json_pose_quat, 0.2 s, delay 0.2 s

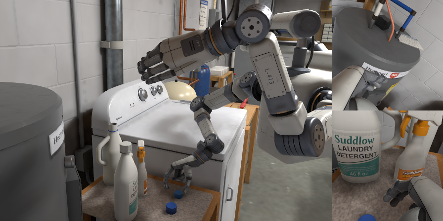R 386 -150 81, 37 35 -86, 67 -74 -2, 56, tips 15 13 125, 24 84 125, 6 84 125, -10 40 66, -21 39 59. L 535 87 586, -6 -89 -45, -99 0 13, 96, tips 15 12 123, 21 -106 124, 4 -106 125, -13 -107 122, -28 -104 102. Camera 776 693 664, -36 -89 -29, -93 37 3
{"right": {"position": [0.386, -0.150, 0.081], "rotation": [0.102, -0.902, -0.343, -0.243], "gripper": 0.056, "thumb": [0.015, 0.013, 0.125], "index": [0.024, 0.084, 0.125], "middle": [0.006, 0.084, 0.125], "ring": [-0.010, 0.040, 0.066], "little": [-0.021, 0.039, 0.059]}, "left": {"position": [0.535, 0.087, 0.586], "rotation": [0.408, 0.626, -0.579, 0.327], "gripper": 0.096, "thumb": [0.015, 0.012, 0.123], "index": [0.021, -0.106, 0.124], "middle": [0.004, -0.106, 0.125], "ring": [-0.013, -0.107, 0.122], "little": [-0.028, -0.104, 0.102]}}

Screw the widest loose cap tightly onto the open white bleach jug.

{"right": {"position": [0.387, -0.149, 0.076], "rotation": [0.102, -0.902, -0.342, -0.242], "gripper": 0.061, "thumb": [0.015, 0.009, 0.125], "index": [0.024, 0.085, 0.125], "middle": [0.006, 0.085, 0.125], "ring": [-0.010, 0.040, 0.067], "little": [-0.021, 0.039, 0.060]}}
